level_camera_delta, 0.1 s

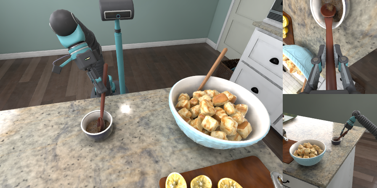R -139 355 424, 42 84 -34, -52 53 67, 16. Camera 1401, 1 67 75, 100 -2 0

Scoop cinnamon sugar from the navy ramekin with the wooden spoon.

R484501496500500502484
